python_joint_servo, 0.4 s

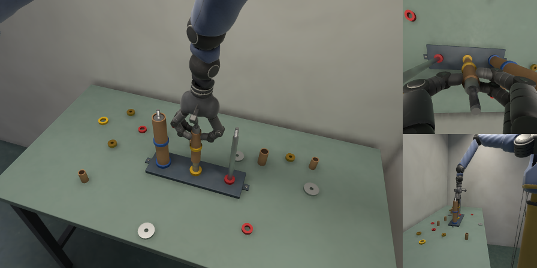R joints 37 121 -96 117 -28 4 56, 149 -797 193, 6 4 -100, 87 49 7, 21, tips 0 -23 158, 15 20 160, -15 21 160. Torso joints 847. Base. Camera -330 -358 859, 51 -49 -71, -68 -74 2
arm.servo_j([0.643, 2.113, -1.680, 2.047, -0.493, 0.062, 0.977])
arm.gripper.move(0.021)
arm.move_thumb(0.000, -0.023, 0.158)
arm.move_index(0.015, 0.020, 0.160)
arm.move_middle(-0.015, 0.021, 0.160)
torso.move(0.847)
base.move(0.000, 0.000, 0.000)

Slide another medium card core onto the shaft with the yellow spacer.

arm.servo_j([0.643, 2.096, -1.695, 2.040, -0.479, 0.049, 0.976])
arm.gripper.move(0.006)
arm.move_thumb(0.000, -0.015, 0.156)
arm.move_index(0.015, 0.012, 0.156)
arm.move_middle(-0.015, 0.011, 0.155)
